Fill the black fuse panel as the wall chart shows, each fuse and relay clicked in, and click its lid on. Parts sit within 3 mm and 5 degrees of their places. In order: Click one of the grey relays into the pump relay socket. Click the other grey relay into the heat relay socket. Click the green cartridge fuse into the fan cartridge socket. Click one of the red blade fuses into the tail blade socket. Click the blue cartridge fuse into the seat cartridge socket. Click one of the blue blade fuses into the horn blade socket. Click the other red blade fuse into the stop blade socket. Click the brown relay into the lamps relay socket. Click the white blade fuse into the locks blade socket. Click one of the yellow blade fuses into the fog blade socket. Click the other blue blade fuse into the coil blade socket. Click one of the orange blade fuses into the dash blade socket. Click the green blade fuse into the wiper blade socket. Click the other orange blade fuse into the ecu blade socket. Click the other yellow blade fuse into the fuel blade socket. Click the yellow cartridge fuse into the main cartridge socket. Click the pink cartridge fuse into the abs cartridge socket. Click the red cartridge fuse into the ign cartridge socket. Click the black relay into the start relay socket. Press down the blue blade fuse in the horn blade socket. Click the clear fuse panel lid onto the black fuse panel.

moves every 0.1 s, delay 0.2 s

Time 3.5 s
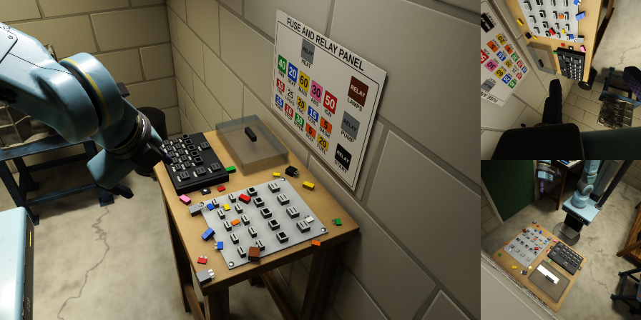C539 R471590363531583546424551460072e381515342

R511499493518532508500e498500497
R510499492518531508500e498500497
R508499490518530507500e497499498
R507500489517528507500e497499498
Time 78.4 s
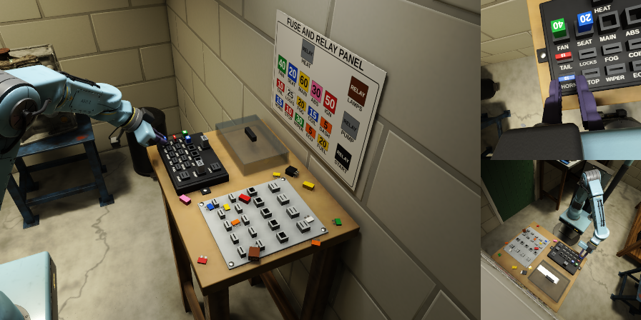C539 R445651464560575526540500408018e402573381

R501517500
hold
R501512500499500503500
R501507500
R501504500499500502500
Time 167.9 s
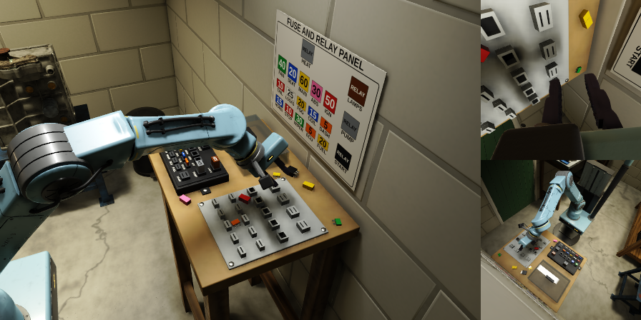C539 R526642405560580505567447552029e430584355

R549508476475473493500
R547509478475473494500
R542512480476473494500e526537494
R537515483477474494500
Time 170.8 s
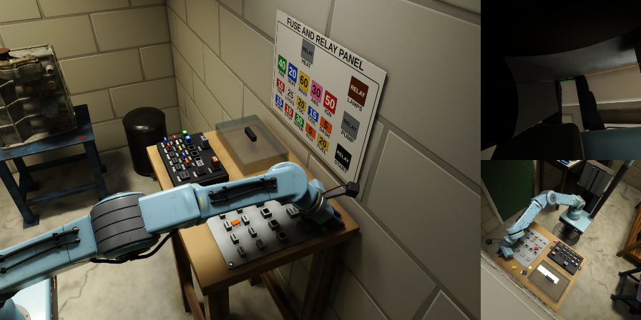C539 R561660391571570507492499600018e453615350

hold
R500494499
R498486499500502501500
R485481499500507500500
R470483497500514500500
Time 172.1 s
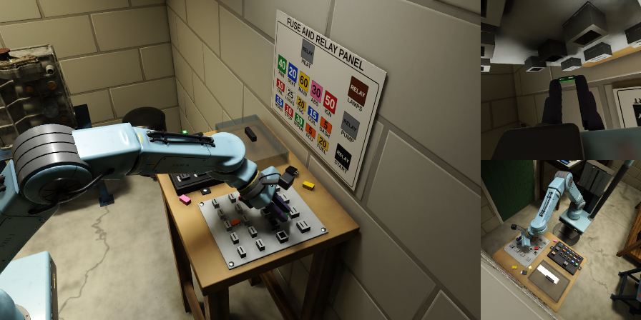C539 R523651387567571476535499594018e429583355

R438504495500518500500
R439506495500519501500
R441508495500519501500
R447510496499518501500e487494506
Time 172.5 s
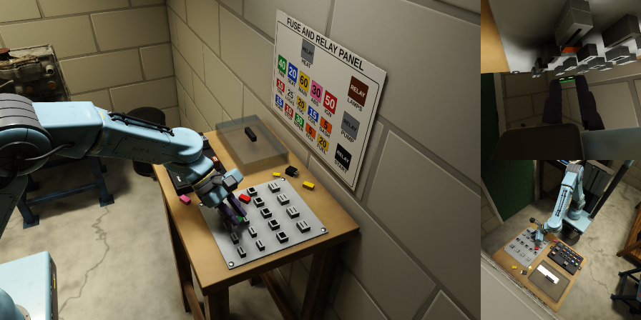C539 R497652385558571460558499582018e415573360

R464513498499514501500
R481515499500509501500
R492514500500505501500
R498510500
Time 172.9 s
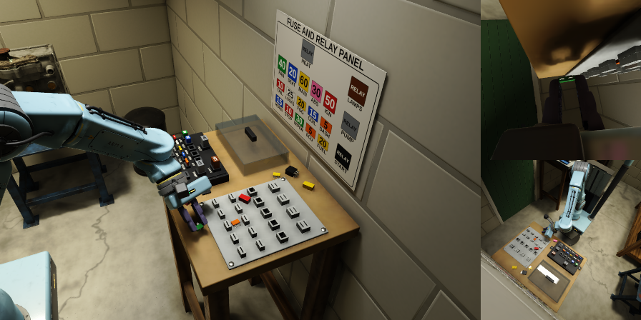C539 R475656383546571446576499565018e409570362

R500507501
R500504500500500500510
R500502500500500500507
hold
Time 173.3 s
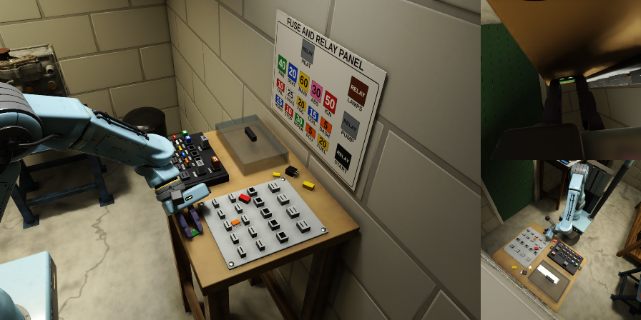C539 R473661383543571444579500561018e411572364

hold
hold
hold
R500497500
R499493499500502500500
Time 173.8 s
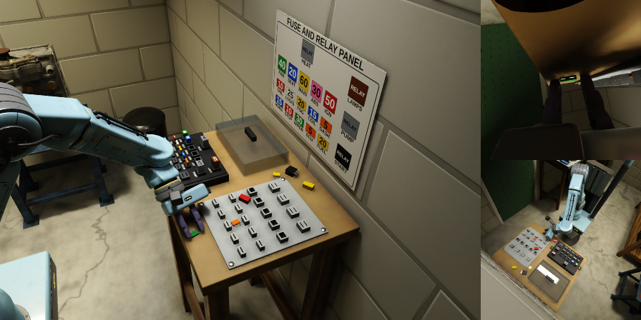C539 R473661382543571444579500561024e411572364

R498491498500512500500
R498492498500524500505
R498493498500534501500
R498493497500540501500
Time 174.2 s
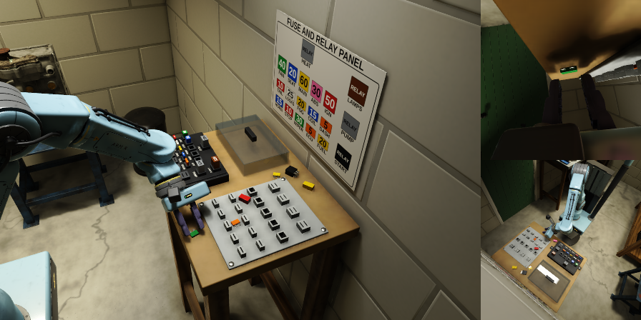C539 R472658382536571439586500551025e410572364

R499495499500542500500
R499495500499543500500e526522509
R499496501499543501500
R499497501500543501500
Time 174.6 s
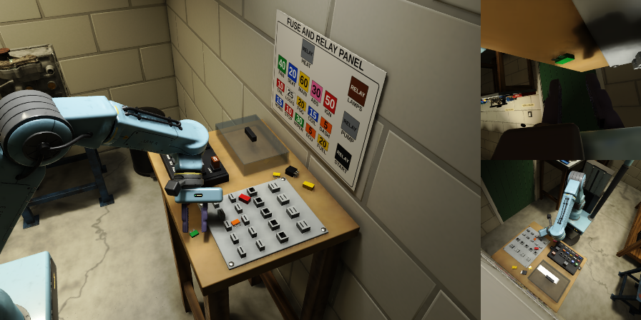C539 R472655381495571430600500494030e419579370

R499497503500542500500
R501497503499543500500
R502498504499543501500
R502498505500542501500
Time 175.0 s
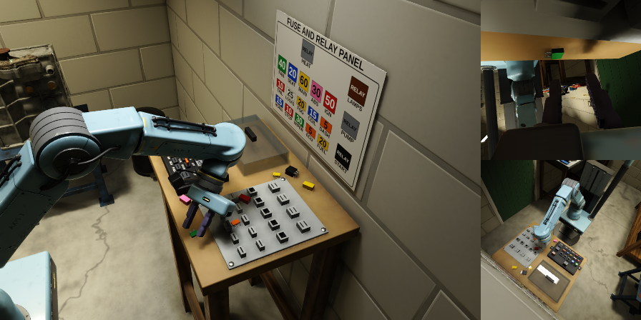C539 R471653382454571447576501435030e428587371

R503498505500542500500
R504498505500543500500
R505499506500542501500
R505499505500542501500
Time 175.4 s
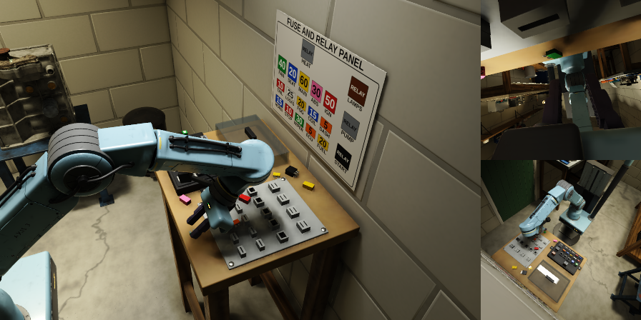C539 R473652384430570485522501402030e435592367

R506499506500542500500
R507498505500541500500
R507499505501539500500
R507500505501536500500
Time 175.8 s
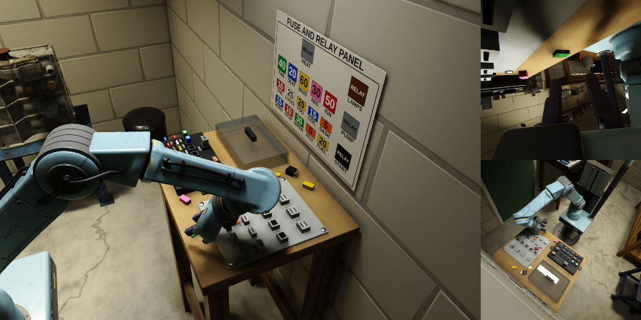C539 R475652387434570529460501408030e434590363

R505502504500527500500
R503505502500516500500
R501504501500507500500
hold
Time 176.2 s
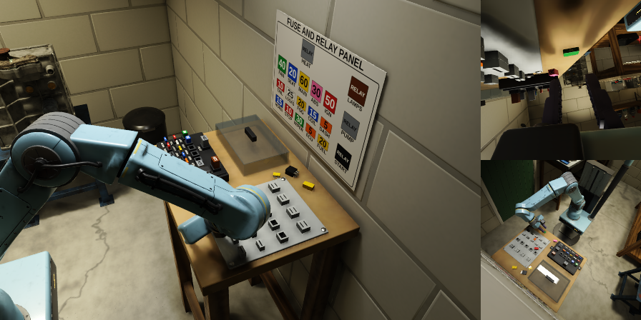C539 R478652388453569555425501434030e428584364

R500500500
hold
R500501500501500500496
R497507499503500502500
R494513497505499504500
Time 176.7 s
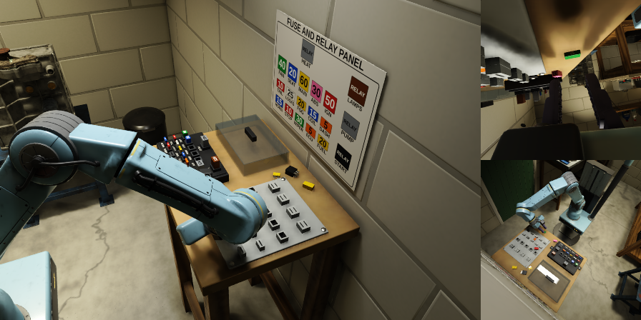C539 R478653388456569557421500439030e427584364

R496514497504499503500
R498513499
R500510500
R500506500
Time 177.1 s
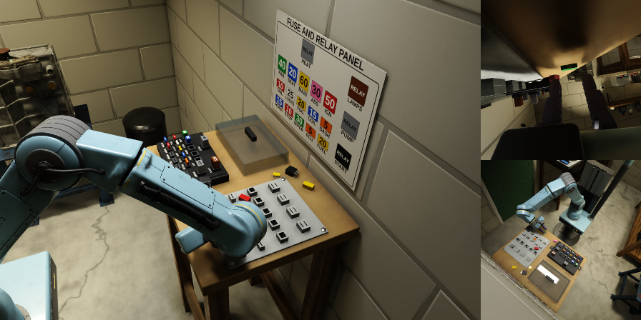C539 R476658388453564561421501438026e430585363

R499502499
R498501498
hold
hold
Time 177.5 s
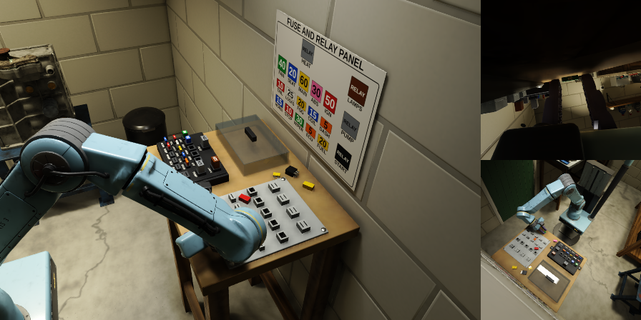C539 R476660388453564561421501438025e431586363

R499501499500500501475
hold
hold
hold
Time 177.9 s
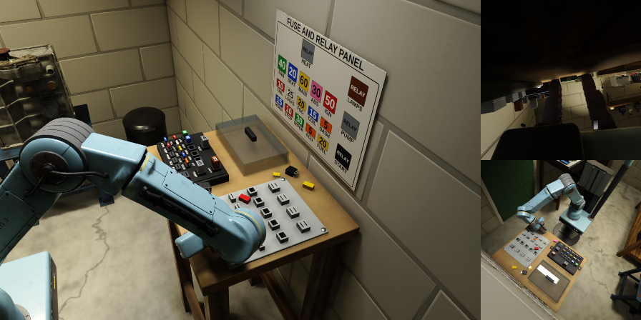C539 R476660387453564561421501438025e431586363

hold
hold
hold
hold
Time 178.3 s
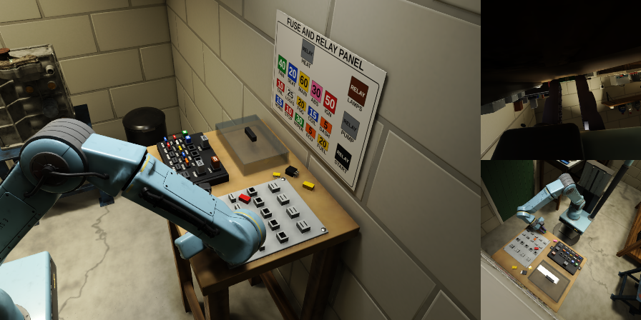C539 R476660387453563561421500438018e431586363

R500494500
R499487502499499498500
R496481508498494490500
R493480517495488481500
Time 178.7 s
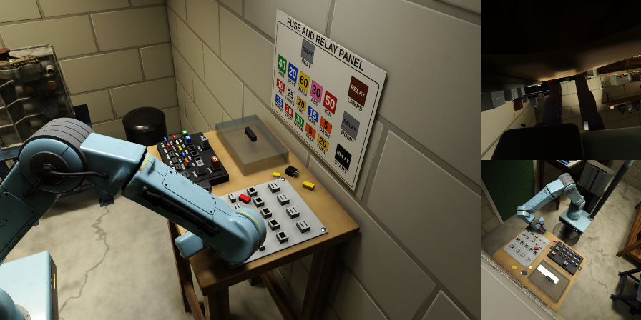C539 R476659387453564561421501438018e430586363

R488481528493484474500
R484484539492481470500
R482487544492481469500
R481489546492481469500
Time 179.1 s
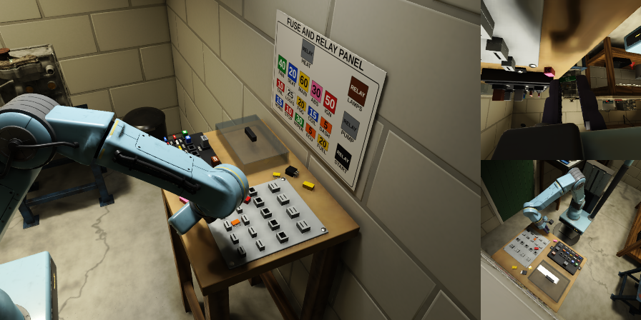C539 R472651396465581547437517424019e419578367

R481491547493481469500
R482492548493481469500
R482493548492481469500
R482494549492480469500
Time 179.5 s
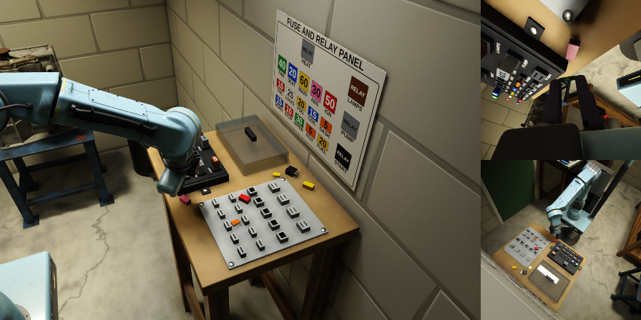C539 R464647416495595531473528408018e398568374

R483495548492481469500
R484496546492481469500
R486498541493482471500
R488499536494483473500
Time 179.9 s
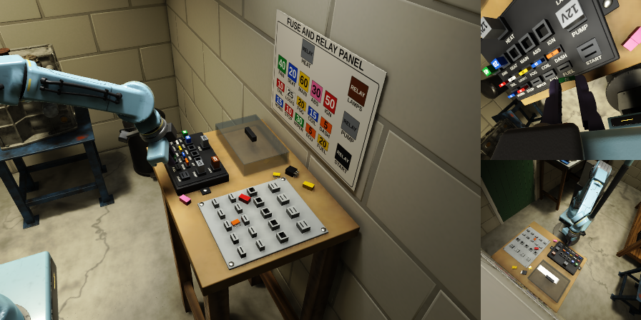C539 R456644437531592523512520403018e383565378

R492503524495488480500
R496508513497492487500
R500508504499496493500
hold
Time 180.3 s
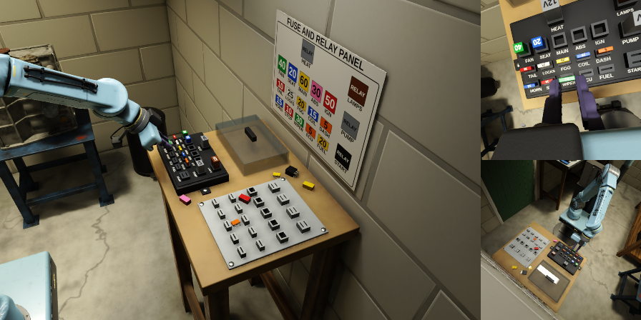C539 R451645450556579525538503407018e372566387

hold
hold
R500504499
R500508499
